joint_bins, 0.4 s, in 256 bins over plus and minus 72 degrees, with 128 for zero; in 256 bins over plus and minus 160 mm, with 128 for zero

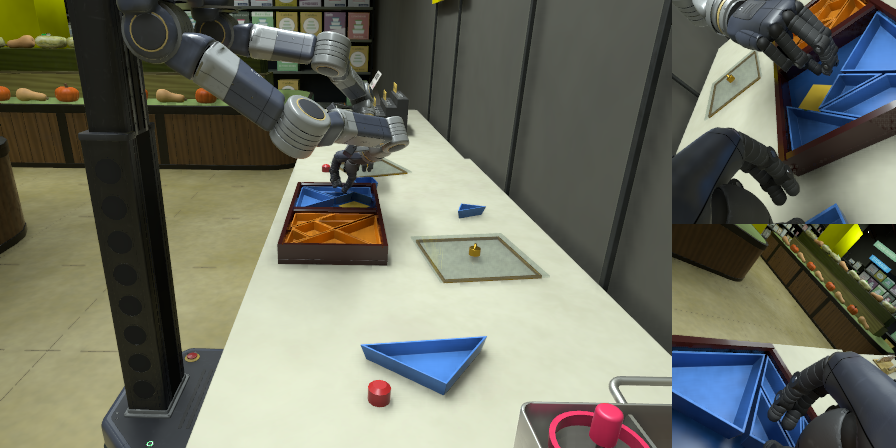R joints -2 58 -74 45 112 -78 -99, 411 124 69, -18 25 -95, -63 71 31, 15, tips 15 32 124, 24 61 125, 7 62 125, -10 40 62, -22 40 57. L joints -2 79 114 67 -65 -100 -148, 482 306 76, 2 -10 -99, -22 97 -10, 17, tips 15 -31 125, 23 -63 125, 7 -63 126, -10 -40 66, -22 -39 59. Torso joints 630. Base. Camera 426 -1132 445, -2 93 -36, 100 3 1

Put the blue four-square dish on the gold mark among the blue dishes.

182 123 112 186 109 142 168 38 128 128 128 128 128 128 128 128 128 128 128 130 128 128 128 130 125 129 124 129 129 129 45 128 128 128 128 128 128 128 128 128 128 128 128 128 128 128 128 128 128 128
